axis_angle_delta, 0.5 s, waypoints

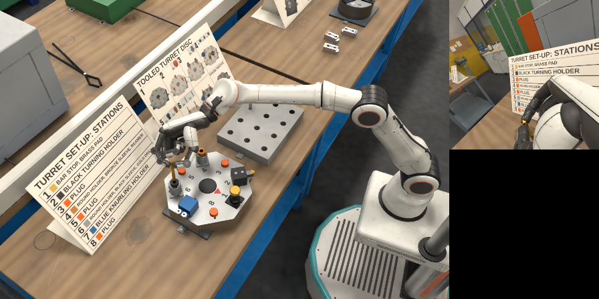R 774 386 204, -18 83 -53, 98 21 0, 0, tips 24 52 154, 26 78 156, 9 64 89, -14 60 80, -31 59 72. Base. Camera 329 1000 1223, 25 -57 -78, -92 -40 -1

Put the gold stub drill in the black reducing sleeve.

position: 0.1 0.1 -1.0; rotation: 0.51 0.86 0.00 1.2; thumb: 0.1 0.8 -0.3; index: 0.1 -0.7 -0.3; middle: 0.0 0.0 0.0; ring: -0.1 0.0 0.0; little: 0.1 0.0 0.0
base: 0.0 0.0 0.0
